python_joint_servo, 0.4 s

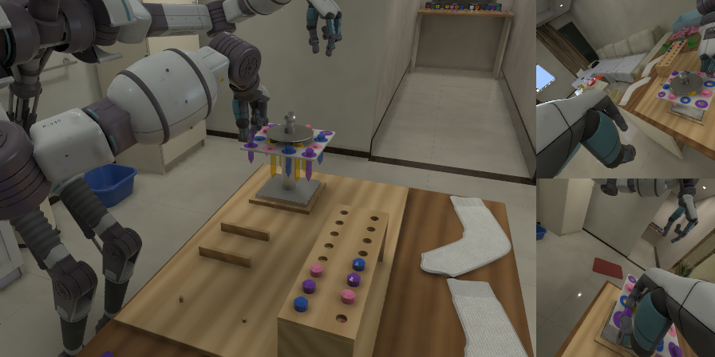R joints 100 30 -69 105 93 -68 -24, 637 94 193, -1 5 -100, -6 100 5, 7, tips 24 38 133, 27 74 135, 9 56 78. L joints 84 78 -32 105 90 -77 -2, 672 483 346, 1 0 -100, -91 42 -1, 17, tips 22 -32 153, 23 -85 155, 9 -54 93. Torso joints 410. Base. Camera 1095 -751 571, -39 80 -45, 90 44 -1
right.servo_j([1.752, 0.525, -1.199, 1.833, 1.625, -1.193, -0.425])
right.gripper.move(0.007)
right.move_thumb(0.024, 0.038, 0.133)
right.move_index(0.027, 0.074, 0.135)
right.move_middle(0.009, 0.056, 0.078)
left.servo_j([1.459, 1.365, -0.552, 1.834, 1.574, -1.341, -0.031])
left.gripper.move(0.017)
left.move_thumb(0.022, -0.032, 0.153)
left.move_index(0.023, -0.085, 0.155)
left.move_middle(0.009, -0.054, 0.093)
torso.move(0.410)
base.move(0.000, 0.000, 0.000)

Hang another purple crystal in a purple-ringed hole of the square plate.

right.servo_j([1.728, 0.527, -1.207, 1.832, 1.605, -1.178, -0.437])
right.gripper.move(0.000)
right.move_thumb(0.024, 0.044, 0.131)
right.move_index(0.028, 0.068, 0.133)
